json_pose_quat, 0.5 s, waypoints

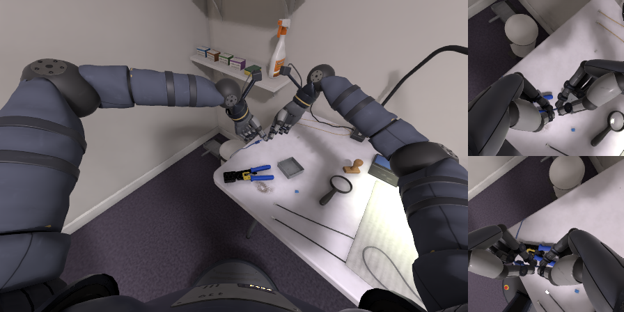R 554 -115 941, -67 47 -57, 69 11 -72, 0, tips 15 41 125, 17 54 125, 7 45 63, -10 43 56, -22 42 51. L 543 -87 939, -28 -73 -63, -74 -26 63, 0, tips 16 -40 124, 17 -53 126, 6 -45 63, -10 -42 56, -22 -42 51. Base. Head 2 50. Camera 128 3 1323, 65 3 -76, 4 -100 0
{"right": {"position": [0.554, -0.115, 0.941], "rotation": [0.452, -0.659, -0.592, 0.105], "gripper": 0.000, "thumb": [0.015, 0.041, 0.125], "index": [0.017, 0.054, 0.125], "middle": [0.007, 0.045, 0.063], "ring": [-0.010, 0.043, 0.056], "little": [-0.022, 0.042, 0.051]}, "left": {"position": [0.543, -0.087, 0.939], "rotation": [0.428, 0.790, -0.435, 0.056], "gripper": 0.000, "thumb": [0.016, -0.040, 0.124], "index": [0.017, -0.053, 0.126], "middle": [0.006, -0.045, 0.063], "ring": [-0.010, -0.042, 0.056], "little": [-0.022, -0.042, 0.051]}, "base": [0.000, 0.000, 0.000], "head": [0.041, 0.865]}

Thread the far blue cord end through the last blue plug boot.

{"right": {"gripper": 0.005, "thumb": [0.014, 0.031, 0.124], "index": [0.016, 0.062, 0.126], "middle": [0.007, 0.045, 0.065], "ring": [-0.010, 0.042, 0.058], "little": [-0.022, 0.042, 0.052]}, "left": {"gripper": 0.001, "thumb": [0.016, -0.051, 0.120], "index": [0.018, -0.041, 0.121], "ring": [-0.011, -0.042, 0.056], "little": [-0.021, -0.042, 0.051]}}
